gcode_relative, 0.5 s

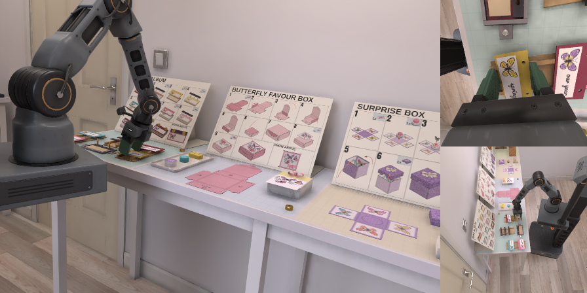R 389 175 31, -16 34 -93, 90 43 0, 57. Camera -195 -920 356, 66 71 -23, 74 -66 9

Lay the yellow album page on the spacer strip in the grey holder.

G91 G1 X-5.8 Y14.5 Z28.9 A0.1 B0.0 C-1.0 S46.9
